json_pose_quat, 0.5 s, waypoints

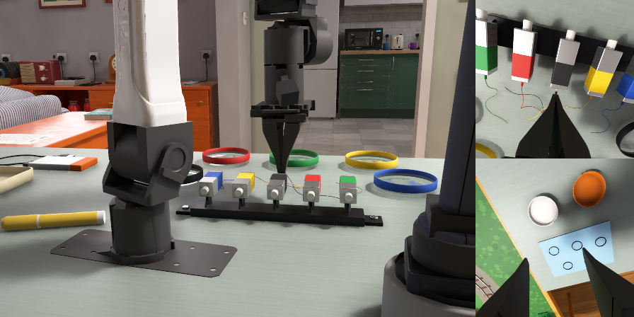R 398 -294 118, 3 0 -100, 1 100 0, 75. L 261 190 45, -3 -2 -100, -11 99 -2, 1. Camera -338 56 217, 92 31 -24, 31 -95 -2
{"right": {"position": [0.398, -0.294, 0.118], "rotation": [0.017, 0.007, 1.000, 0.002], "gripper": 0.075}, "left": {"position": [0.261, 0.190, 0.045], "rotation": [0.014, 0.055, -0.998, 0.011], "gripper": 0.001}}

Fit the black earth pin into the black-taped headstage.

{"left": {"position": [0.259, 0.190, 0.046], "rotation": [0.012, 0.054, -0.998, 0.017], "gripper": 0.000}}
